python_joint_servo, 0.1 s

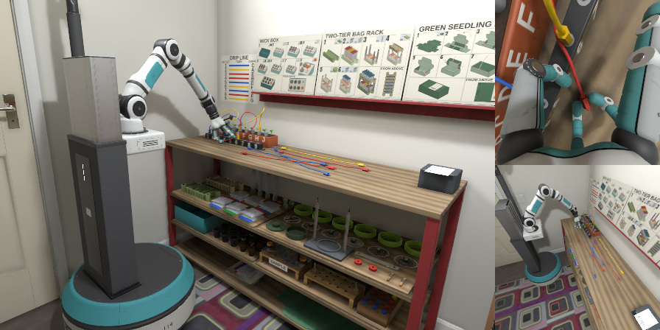R joints -12 37 98 -37 36 -108, 680 46 801, 29 -31 -90, -79 45 -41, 40, tips 0 -28 132, 112 -36 130, 16 23 133, -17 22 132, -111 -32 132. Torso joints 563. Base. Camera -623 -1312 1173, 71 65 -27, 68 -74 2
arm.servo_j([-0.204, 0.644, 1.719, -0.644, 0.633, -1.890])
arm.gripper.move(0.040)
arm.move_thumb(0.000, -0.028, 0.132)
arm.move_index(0.112, -0.036, 0.130)
arm.move_middle(0.016, 0.023, 0.133)
arm.move_ring(-0.017, 0.022, 0.132)
arm.move_little(-0.111, -0.032, 0.132)
torso.move(0.563)
base.move(0.000, 0.000, 0.000)

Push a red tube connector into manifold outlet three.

arm.servo_j([-0.203, 0.664, 1.695, -0.637, 0.652, -1.884])
arm.gripper.move(0.035)
arm.move_thumb(0.000, -0.025, 0.133)
arm.move_index(0.113, -0.037, 0.129)
arm.move_middle(0.014, 0.019, 0.132)
arm.move_ring(-0.015, 0.020, 0.132)
arm.move_little(-0.113, -0.037, 0.128)
